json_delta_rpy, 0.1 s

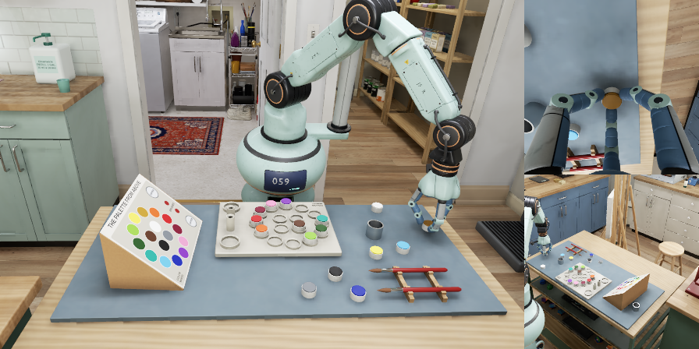R 419 333 41, 0 0 -100, 65 76 0, 25, tips 0 -20 145, 18 11 145, -18 10 146. Base. Camera 1213 -172 591, -89 7 -45, 6 100 3

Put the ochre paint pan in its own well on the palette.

{"arm": {"position": {"x": 2.3, "y": -17.7, "z": 7.8}, "rotation": {"roll": 0.0, "pitch": 0.0, "yaw": 1.6}, "grip": 0.07}}
